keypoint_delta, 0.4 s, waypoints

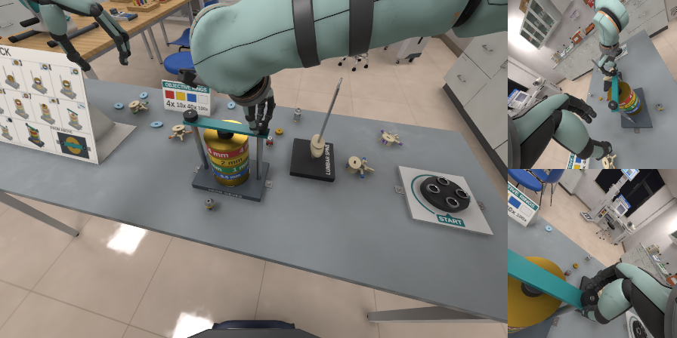R 9 265 327, -1 100 0, 52 0 86, 23, tips 5 23 104, 19 56 105, 4 61 105. L -252 145 346, 0 100 -1, -90 0 -43, 45, tips 13 -10 104, 18 -68 105, 3 -67 105. Base. Head 0 36. Camera 478, 0 79 62, 100 0 0

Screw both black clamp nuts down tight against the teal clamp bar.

R502500499512500521493499480t511528489i498483494m500488496 L501499500496501497504501500t500500500i500500500m500500500 B500500499
